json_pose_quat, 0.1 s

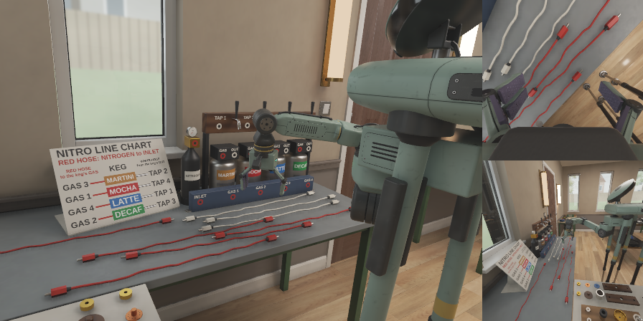R 641 8 903, 9 -12 -99, -81 -59 0, 120. Base. Camera -158 631 1271, 81 -53 -25, -54 -84 5
{"arm": {"position": [0.641, 0.008, 0.903], "rotation": [0.033, 0.888, -0.454, 0.066], "gripper": 0.120}, "base": [0.000, 0.000, 0.000]}

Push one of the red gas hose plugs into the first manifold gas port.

{"arm": {"position": [0.643, 0.007, 0.901], "rotation": [0.033, 0.888, -0.454, 0.063]}, "base": [0.035, -0.022, -0.023]}
